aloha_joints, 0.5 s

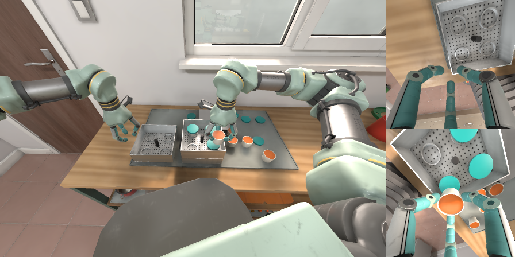R joints 95 50 -87 125 -122 116 -64, 402 -221 896, 0 -1 -100, 19 -98 1, 48, tips 0 -31 146, 28 16 146, -28 16 146. L joints 104 30 -106 94 -108 97 -57, 525 142 879, 0 0 -100, 1 -100 0, 30, tips 0 23 147, 20 -12 147, -20 -11 146. Torso joints 261. Base. Camera 103 -23 1297, 66 -19 -73, -28 -96 0
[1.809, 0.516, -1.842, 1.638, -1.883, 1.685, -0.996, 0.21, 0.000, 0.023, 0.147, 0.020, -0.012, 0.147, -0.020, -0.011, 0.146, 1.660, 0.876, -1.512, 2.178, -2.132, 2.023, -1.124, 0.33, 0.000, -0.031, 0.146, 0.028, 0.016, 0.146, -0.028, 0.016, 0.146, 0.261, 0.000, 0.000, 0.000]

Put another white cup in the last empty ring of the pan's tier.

[1.810, 0.517, -1.841, 1.641, -1.883, 1.685, -0.994, 0.21, 0.000, 0.023, 0.147, 0.020, -0.012, 0.147, -0.020, -0.011, 0.147, 1.677, 0.577, -1.543, 1.992, -2.111, 1.975, -1.278, 0.23, 0.000, -0.020, 0.143, 0.012, 0.007, 0.141, -0.012, 0.007, 0.141, 0.261, 0.000, 0.000, 0.000]
